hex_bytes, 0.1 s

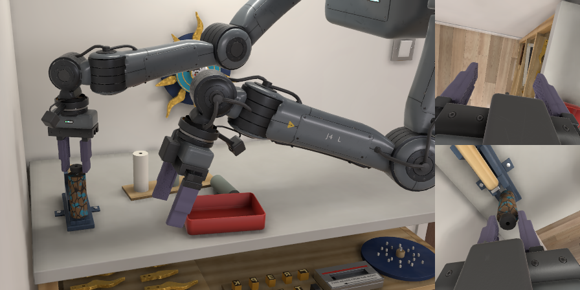R -294 464 1081, 0 100 -1, 100 0 -6, 35. L -70 424 826, -34 93 -11, -32 0 95, 94. Base. Camera 609, 1 35 94, 100 -3 0

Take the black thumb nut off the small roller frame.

7FB8008028007FC810DDC800800800800800800000800800800
